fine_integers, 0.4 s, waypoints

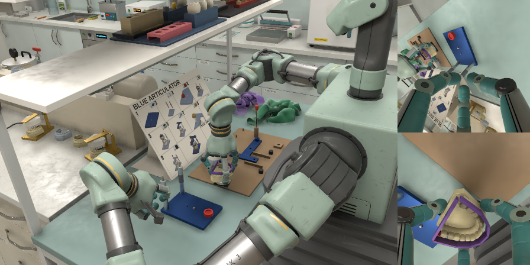R 411 -68 81, 0 -1 -100, -98 -19 1, 56, tips 0 -36 146, 30 18 146, -32 18 146. L 425 233 185, 10 -66 -75, -11 74 -67, 12, tips 0 14 147, 12 -7 146, -12 -7 147. Base. Camera -81 758 763, 50 -72 -48, -84 -54 -6
41122,-6831,8060,24193,-19930,11,5577,0,-3579,14593,3048,1768,14615,-3175,1825,14639,42544,23346,18510,-2168,28764,-10988,1166,0,1427,14666,1209,-675,14648,-1169,-651,14656,0,0,0

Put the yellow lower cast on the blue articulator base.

42513,2849,8252,22571,-21782,-44,4039,0,-2977,14492,2244,1331,14399,-2242,1300,14410,42504,23355,18527,-2165,28756,-10995,1192,0,1506,14662,1211,-662,14693,-1212,-650,14688,-10,-9,-1
